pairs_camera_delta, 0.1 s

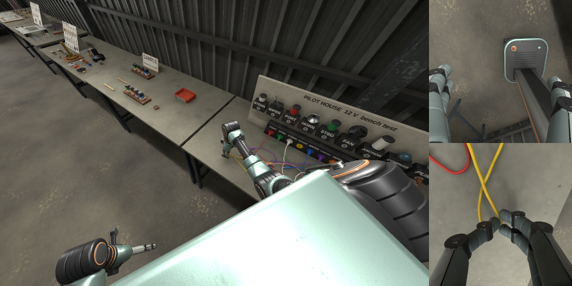R 78 71 878, 0 60 80, -43 72 -54, 0, tips 0 -8 147, 12 6 148, -12 5 147. L -302 413 524, 1 59 80, 93 -29 20, 126, tips 0 75 145, 12 -74 147, -12 -74 147. Base. Head -26 53. Camera 798, 0 -60 -80

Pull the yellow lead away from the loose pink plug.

R: position x=-41 y=-6 z=+6 rotation rx=+0.1 ry=+0.0 rz=+0.0 thumb thumb_x=+0 thumb_y=+8 thumb_z=-3 index index_x=+0 index_y=-6 index_z=-3 middle middle_x=+0 middle_y=-5 middle_z=-2 | L: rotation rx=+0.0 ry=-0.1 rz=+0.0 | base forward=+0 left=+0 turn_left=+0.0
